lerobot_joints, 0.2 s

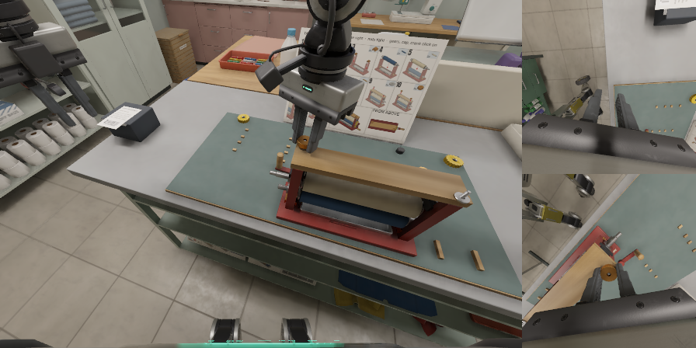R joints 133 23 -124 107 -53 69 114, 391 -83 1078, 0 1 -100, 76 65 0, 25. L joints 103 64 -82 100 -80 109 -87, 419 330 1118, 0 0 -100, 82 -57 0, 26. Torso joints 440. Base. Head 0 50. Camera 117 0 1309, 64 0 -77, 0 -100 0
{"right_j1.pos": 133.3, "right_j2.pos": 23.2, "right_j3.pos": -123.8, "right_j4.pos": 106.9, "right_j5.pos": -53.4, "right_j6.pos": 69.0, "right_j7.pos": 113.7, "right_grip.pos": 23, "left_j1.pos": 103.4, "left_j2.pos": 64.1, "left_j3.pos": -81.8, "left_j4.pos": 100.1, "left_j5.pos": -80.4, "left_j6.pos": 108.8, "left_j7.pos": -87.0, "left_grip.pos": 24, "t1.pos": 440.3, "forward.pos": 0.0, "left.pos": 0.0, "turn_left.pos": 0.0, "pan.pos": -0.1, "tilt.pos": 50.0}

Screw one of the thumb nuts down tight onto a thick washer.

{"right_j1.pos": 137.2, "right_j2.pos": 20.7, "right_j3.pos": -128.7, "right_j4.pos": 107.2, "right_j5.pos": -49.3, "right_j6.pos": 65.2, "right_j7.pos": 140.9, "right_grip.pos": 18, "left_j1.pos": 103.4, "left_j2.pos": 64.1, "left_j3.pos": -81.8, "left_j4.pos": 100.0, "left_j5.pos": -80.4, "left_j6.pos": 108.8, "left_j7.pos": -87.0, "left_grip.pos": 24, "t1.pos": 440.2, "forward.pos": 0.0, "left.pos": 0.0, "turn_left.pos": 0.0, "pan.pos": -0.1, "tilt.pos": 50.0}
